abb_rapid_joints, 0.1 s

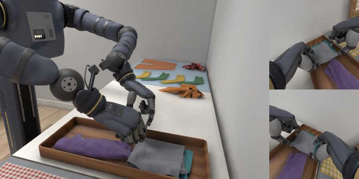R joints 95 48 -122 89 70 -13 52, 640 -202 95, 8 35 -93, 97 21 16, 20, tips 15 23 124, 15 72 125, 6 44 74, -10 40 66, -21 39 60. L joints 76 9 -96 81 29 -58 101, 626 -106 95, 17 -33 -93, -99 -5 -16, 20, tips 15 -23 124, 15 -71 125, 6 -44 74, -10 -41 66, -22 -39 59. Torso joints 656. Base. Camera 833 -617 401, -39 86 -34, 90 43 4
T_ROB_R: MoveAbsJ [94.6,48.1,-122.4,88.8,70.5,-13.1,52.5], vmax, fine, tool0;
T_ROB_R: g_MoveTo 19.9;
T_ROB_R: Set_thumb [14.7,22.6,124.1];
T_ROB_R: Set_index [14.9,71.5,125.4];
T_ROB_R: Set_middle [5.8,43.5,74.4];
T_ROB_R: Set_ring [-9.7,39.8,65.8];
T_ROB_R: Set_little [-20.9,39.3,59.7];
T_ROB_L: MoveAbsJ [75.8,8.7,-96.2,80.9,28.7,-58.0,101.3], vmax, fine, tool0;
T_ROB_L: g_MoveTo 19.7;
T_ROB_L: Set_thumb [14.9,-22.7,124.0];
T_ROB_L: Set_index [15.2,-71.3,125.4];
T_ROB_L: Set_middle [6.1,-43.5,74.3];
T_ROB_L: Set_ring [-10.0,-40.6,65.8];
T_ROB_L: Set_little [-21.7,-39.5,59.4];
Set_torso [656.4];
Set_base [0.0,0.0,0.0];

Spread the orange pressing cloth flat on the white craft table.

T_ROB_R: MoveAbsJ [94.6,48.0,-122.4,88.8,70.5,-13.0,52.5], vmax, fine, tool0;
T_ROB_R: g_MoveTo 20.2;
T_ROB_R: Set_thumb [14.9,22.3,124.1];
T_ROB_R: Set_index [14.5,71.8,125.4];
T_ROB_R: Set_middle [5.7,43.5,74.4];
T_ROB_R: Set_ring [-9.7,39.9,65.9];
T_ROB_R: Set_little [-20.7,39.3,59.9];
T_ROB_L: MoveAbsJ [75.8,8.7,-96.2,80.9,28.7,-57.9,101.3], vmax, fine, tool0;
T_ROB_L: g_MoveTo 19.8;
T_ROB_L: Set_thumb [15.0,-22.5,124.0];
T_ROB_L: Set_index [14.6,-71.1,125.4];
T_ROB_L: Set_middle [6.1,-43.3,74.7];
T_ROB_L: Set_ring [-10.0,-40.6,66.0];
T_ROB_L: Set_little [-21.5,-39.5,59.4];
Set_base [0.0,0.0,0.2];
